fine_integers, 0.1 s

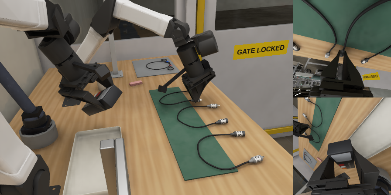R 224 -68 992, 40 21 -89, -60 -68 -43, 55. L 518 89 873, 42 4 -91, -9 100 0, 13. Camera 257 -609 1255, 11 89 -45, 99 -15 -6
22353,-6759,99209,-25536,10226,-4310,5500,51786,8861,87312,-1180,27061,286,1323

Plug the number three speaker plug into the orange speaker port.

22462,-8131,100455,-25677,9343,-4984,5029,49828,7285,89268,159,27684,-654,844
